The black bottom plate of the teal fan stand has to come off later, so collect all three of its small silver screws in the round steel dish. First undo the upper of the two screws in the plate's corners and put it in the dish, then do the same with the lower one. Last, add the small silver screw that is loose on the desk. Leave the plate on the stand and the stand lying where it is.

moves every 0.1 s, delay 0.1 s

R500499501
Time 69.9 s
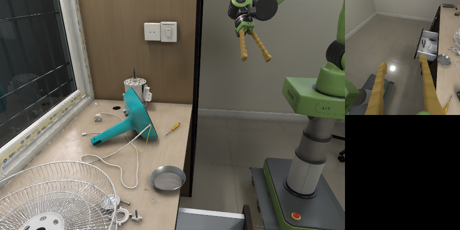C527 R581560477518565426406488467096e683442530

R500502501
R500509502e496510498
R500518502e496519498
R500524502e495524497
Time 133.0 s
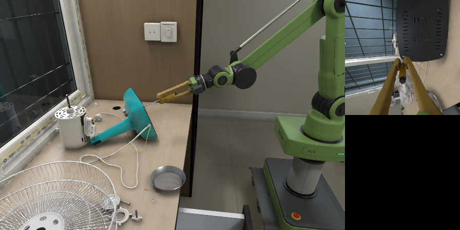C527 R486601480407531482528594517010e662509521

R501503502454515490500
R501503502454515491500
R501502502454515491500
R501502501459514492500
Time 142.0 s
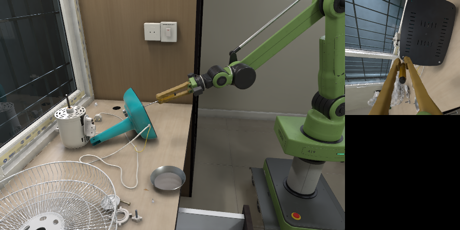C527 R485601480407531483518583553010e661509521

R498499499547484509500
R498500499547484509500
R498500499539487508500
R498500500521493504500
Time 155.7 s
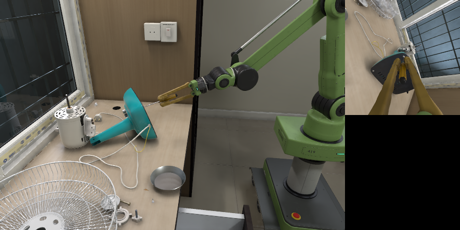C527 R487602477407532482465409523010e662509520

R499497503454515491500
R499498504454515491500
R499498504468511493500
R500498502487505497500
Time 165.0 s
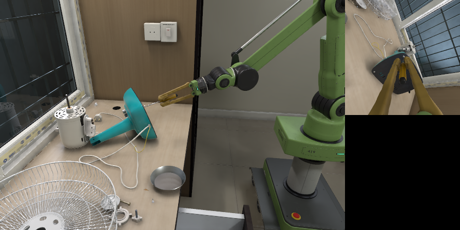C527 R488602477407532482465410527010e662509521

R499497503454515491500
R499497503456515491500
R500498503471510494500
R500499502
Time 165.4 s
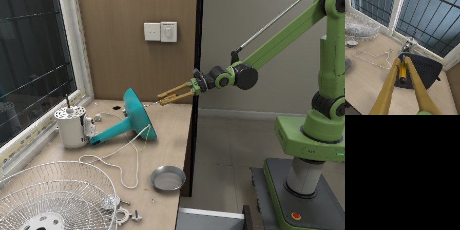C527 R487601477407532482468452582010e663509521

hold
hold
hold
R498500502
R497500502
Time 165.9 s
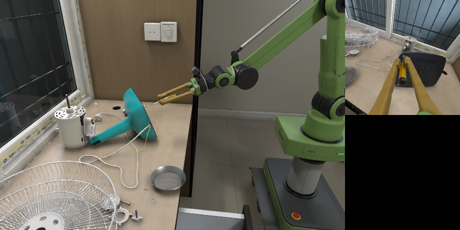C527 R487601477407531483471460587010e663509521

R497500502
R497500502
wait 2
R497501501
hold
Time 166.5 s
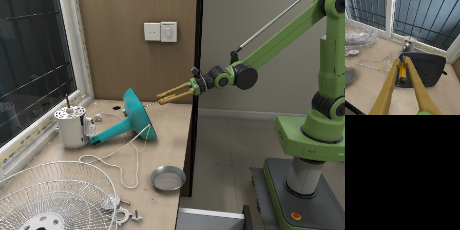C527 R487601477407531483471460587010e662509521

hold
R497501501518493504500
R497502500537487507500
R498502500546485509500
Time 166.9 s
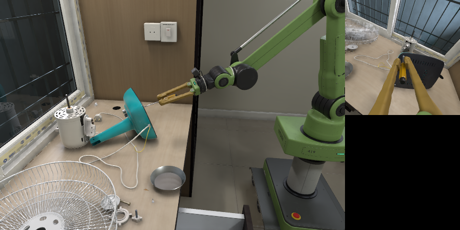C527 R487601477407531482467445577010e662509521

R498503500547484509500
R498503501546484509500
R498503502545484509500
R498503502545484509500
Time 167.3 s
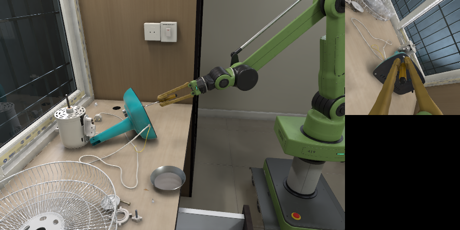C527 R487602477407531483466408517010e662509520

R497503503545484509500
R497503503545485509500
R497502503534489507500
R497501502517494503500
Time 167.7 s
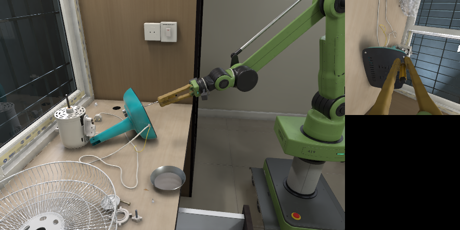C527 R487603477407531483480414453010e661509520

hold
hold
hold
R497501502518494504500
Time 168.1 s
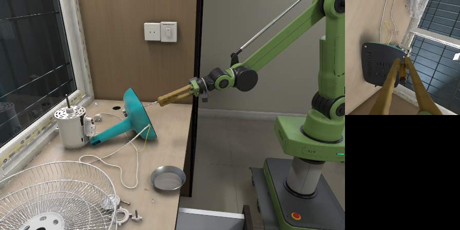C527 R487603477407531482483418445010e661509520

R497502503537488507500
R497502504545485509500
R497501505546484509500
R496500505545484509500
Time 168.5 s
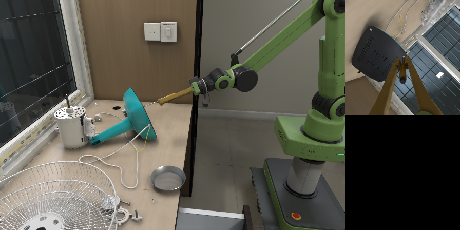C527 R487604478406531483501454411010e661509520

R496500504545485508500
R496500504546485509500
R496499504546485509500
R496499504546484509500
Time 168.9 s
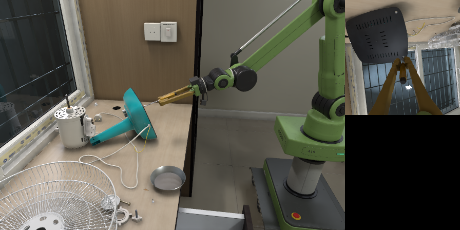C527 R487604479406531482524519405010e661509521

R496498504545485508500
R496498504545485509500
R496498503546485509500
R496498503546485509500
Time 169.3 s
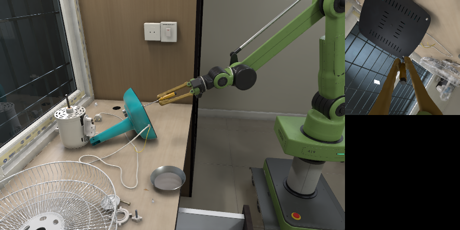C527 R486603480407531482536574443010e661509521

R496498502546485509500
R496498502546484509500
R496498501548484509500
R497498500548484510500
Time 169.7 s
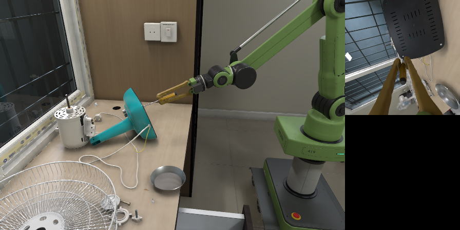C527 R486601480407532482530595510009e662509521

R497498500547484510500
R497499500547484510500
R497499499548484510500
R497499499548484510500
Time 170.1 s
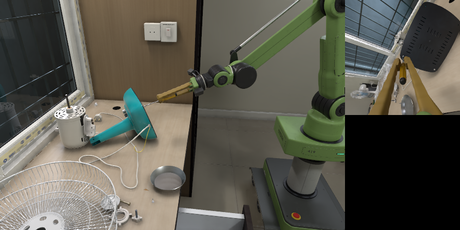C527 R486601479407531482509568573009e662509521

R497500499547484509500
R497500499539487508500
R497501500521492504500
hold
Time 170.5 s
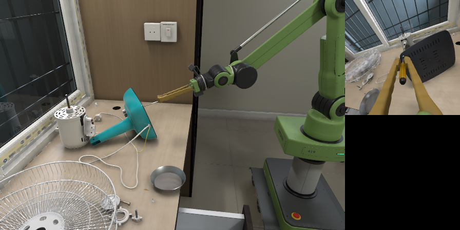C527 R486600478407531483487515598010e662509521

R497500502501499501500
hold
hold
R500499502
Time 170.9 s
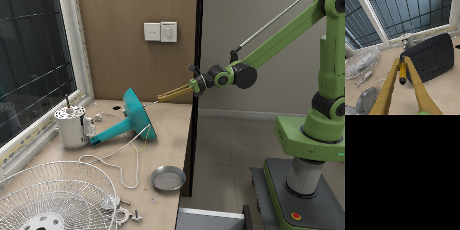C527 R486600478407531482486513598009e662509521

R502499502497501499500
R502499503481506496500
R501500504463512493500
R500500505455515491500
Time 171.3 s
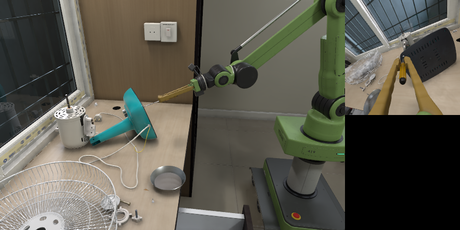C527 R487600478407531482492531595009e663509521

R500500505454516491500
R500500505453516490500
R500501504452516490500
R500501504453515491500
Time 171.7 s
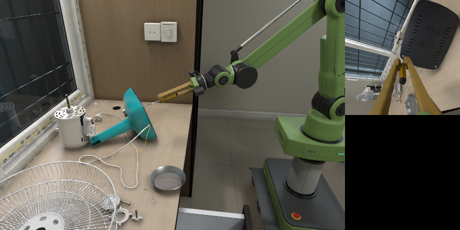C527 R487601479407531483518583552009e663509521

R500501504454515491500
R501501504454515491500
R501502503455515491500
R500502502455515491500
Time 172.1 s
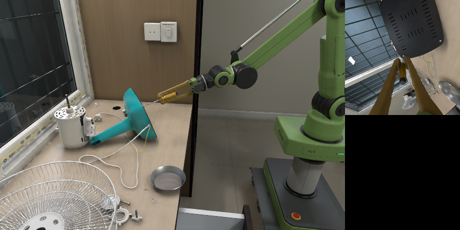C527 R487601480407531482534593484009e663509521

R500502502455515491500
R501502502455515491500
R501502501455515491500
R501501501454515491500
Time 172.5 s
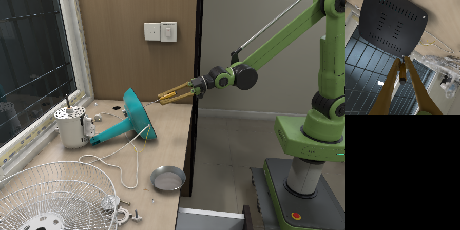C527 R487602480406531483533557425009e662509521

R501501501454515491500
R501500500454514491500
R500500499455514491500
R500500500455515491500
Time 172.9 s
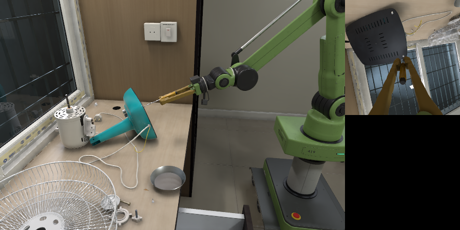C527 R488603479407531482516493402009e662509521

R500500500455515491500
R501499500455515491500
R500499499454515491500
R500498499454515491500
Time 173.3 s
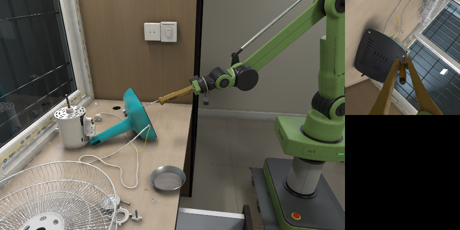C527 R488603478407531483491433426009e662509521

R500498500454515491500
R500498501455515491500
R499498501455515491500
R499498501455515491500
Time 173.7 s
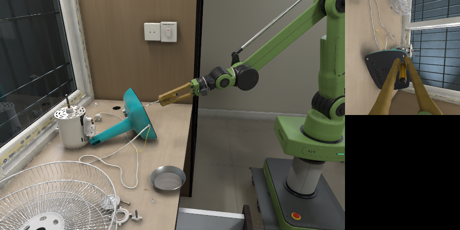C527 R488602478407532483471405487009e663509521

R500497501455515492500
R499497502454515492500
R499497502454515491500
R499497503453515491500
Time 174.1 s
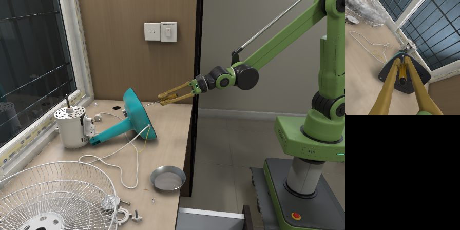C527 R488601477407531483465424554009e663509521

R500498503459514492500
R499499503476508495500
hold
hold
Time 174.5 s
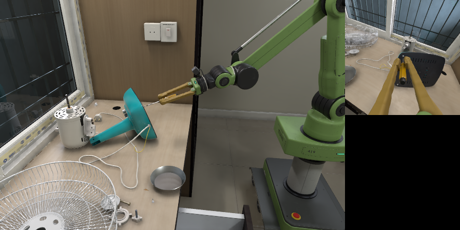C527 R487601477407531483470460587009e663509521

R500499502500500500500
hold
hold
R499500502
R498501502
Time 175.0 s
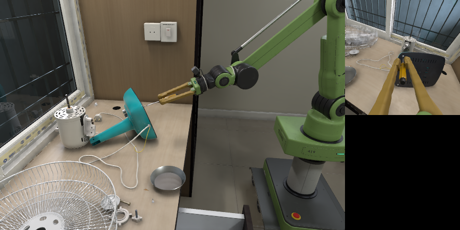C527 R487601478407531483471460587009e663509521

R497501501
R497500501
hold
R499500502
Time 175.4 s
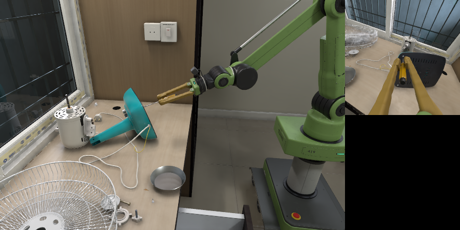C527 R486601477407531483471460587009e662509521

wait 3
R498500502
R498500501
R498500501
hold
hold
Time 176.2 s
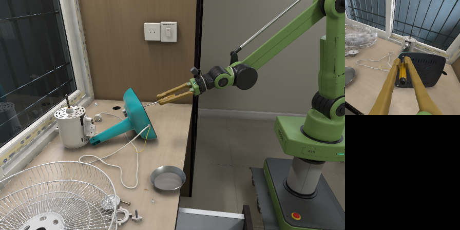C527 R486601477407531483471460587009e662509521

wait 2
R498501501518493503500
R499502500537487507500
R499503500545484509500
R499503501547484509500
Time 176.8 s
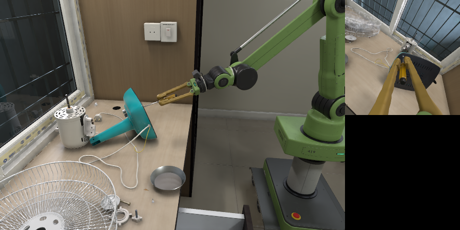C527 R486602477407531483465432565009e662509520

R499503501547484509500
R499503502546484509500
R498503502546484508500
R498503503545485508500
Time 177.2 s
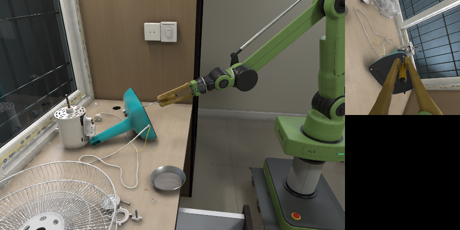C527 R487603477406531482469405500009e661509520

R498503503545485508500
R498502503534488506500
R498501502516494503500
hold
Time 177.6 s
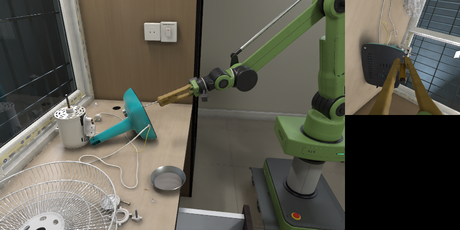C527 R487603477407531482483417447009e661509520

R498501502501500500500
hold
hold
R498500502503499500500
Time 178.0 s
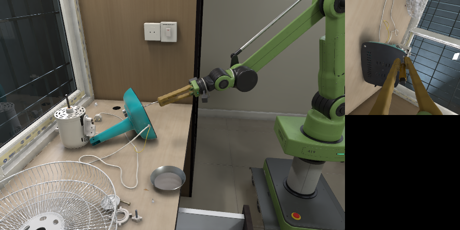C527 R487603478406531482483418445009e661509520

R498501502519494503500
R498501503535488506500
R498501504543485508500
R497501505545485508500
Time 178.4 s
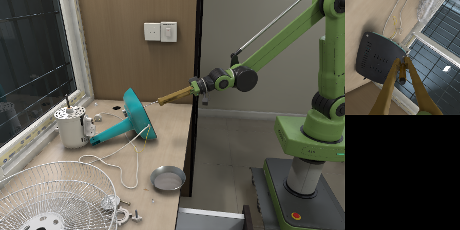C527 R487604478407531482495440420009e661509520

R497501504546485509500
R497500504546484509500
R497500504545485508500
R497499504546485508500
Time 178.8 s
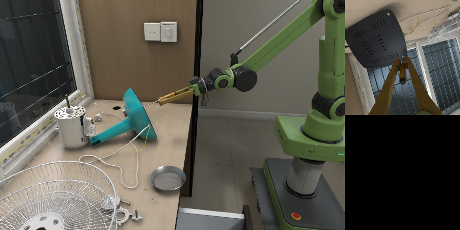C527 R487603479407531482519502402009e661509521

R497499504546485509500
R496498504546484509500
R496498503545484509500
R496498503546485509500
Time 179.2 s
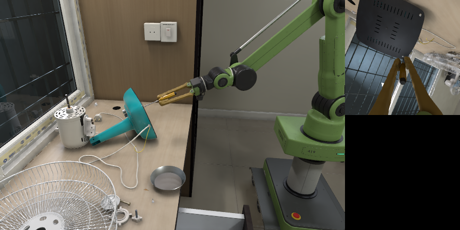C527 R486603480407531482534563430009e661509521

R497498503546485509500
R497498502546485509500
R497498502546484509500
R497498501547484510500
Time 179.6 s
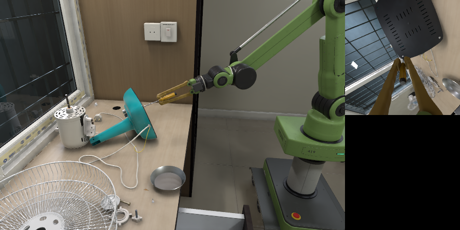C527 R486602480407532482533594492009e662509521

R497498501547484510500
R497498500548484510500
R497498500548484509500
R497499499548484510500
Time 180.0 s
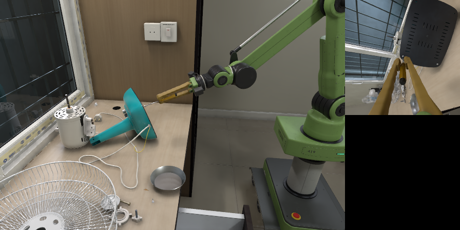C527 R486601479407532482515578560009e662509521

R498499499547484510500
R498500499547484510500
R498500499539486508500
R498500500521492504500
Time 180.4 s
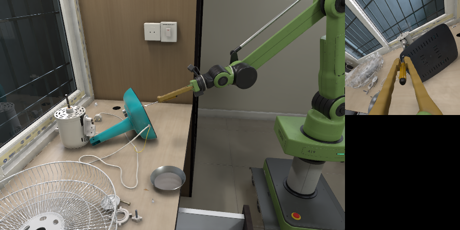C527 R486601478407531483490524597009e662509521

hold
hold
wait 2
R500499502
R502498503497500500500
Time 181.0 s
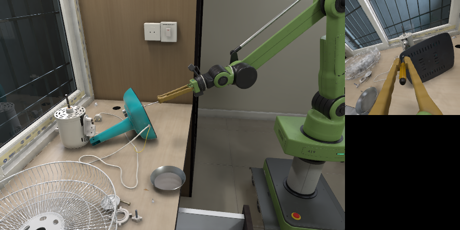C527 R486601478407532483486513598009e662509521

R503498503481506497500
R502500504464512493500
R500501504455515491500
R499500505453516490500
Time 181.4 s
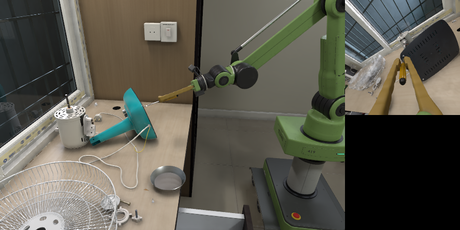C527 R487601478407531482499546589009e663509521

R500500504453516490500
R500500504453516491500
R500501504453516491500
R500501504453515491500
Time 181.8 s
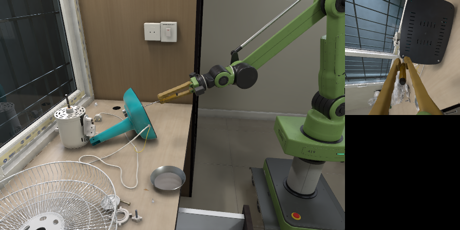C527 R487601479407531483523590536009e663509521

R500501504454515491500
R500502503455515491500
R501502503455515491500
R501502502455515491500
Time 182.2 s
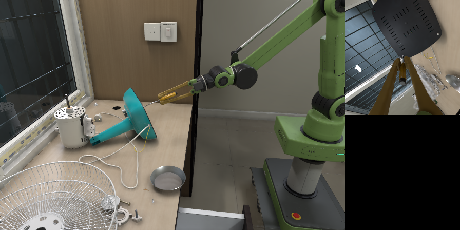C527 R487602480407531483535588467009e663509521

R501501502455514491500
R500501501455514491500
R501501501455515491500
R501502500455515491500
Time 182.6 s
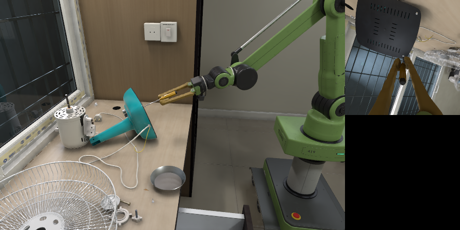C527 R487602480407531482530542415009e662509521

R501501501455515491500
R500500501454515491500
R500500500454515491500
R500500499454515491500
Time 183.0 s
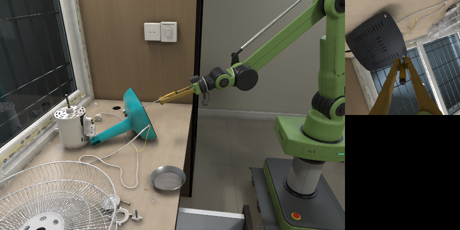C527 R488603479407531483510476403009e662509521

R500500499455515491500
R501499500455514491500
R500498500455515491500
R500498500455515491500
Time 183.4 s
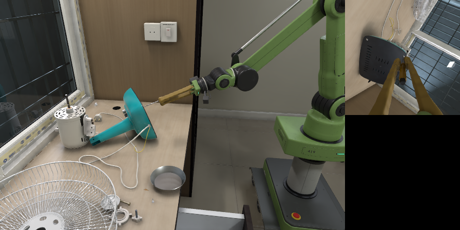C527 R488603478407531482485422439009e662509521

R500498500455515491500
R500498501454515492500
R499498501455515492500
R499498501455515491500
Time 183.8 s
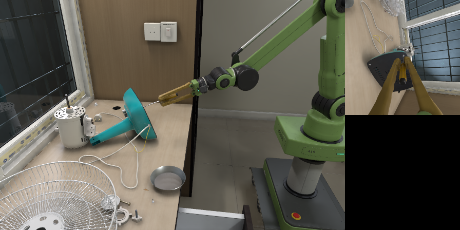C527 R488602477407531483468405504009e663509521

R499497502454515491500
R500497502454515491500
R499497503455515491500
R499497503459513492500
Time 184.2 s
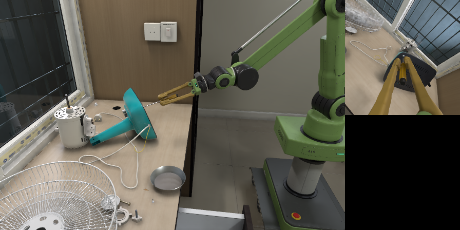C527 R488601477407531482466435568009e663509521

R499499503475508495500
R500499502491503498500
hold
hold
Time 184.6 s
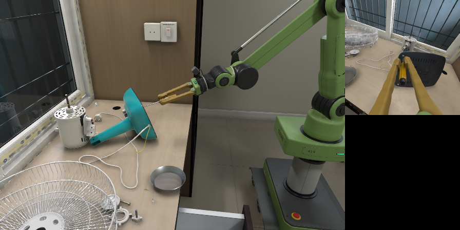C527 R487601477407531482470461587009e663509521

hold
R510497507
R520496512499499498500
R526501516496498494500
R523512516493496489500
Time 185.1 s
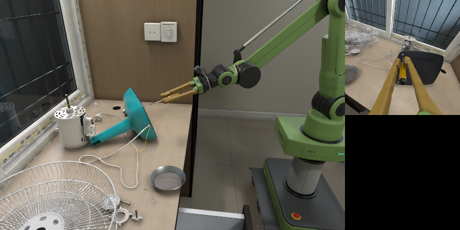C527 R492600479407532482470461587009e667507522

R520517516491494488500
R516520514490493490500
R512522513489491493500
R510523513488490495500
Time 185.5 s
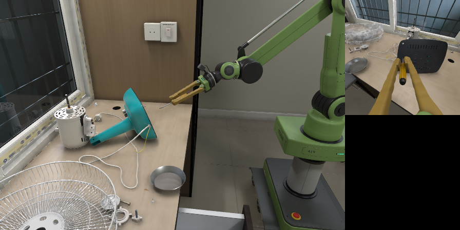C527 R500607485414542471459477588009e672506526

R508524513488489497500
R507525513487488501500
R505527513486488505500
R504527512487489507500
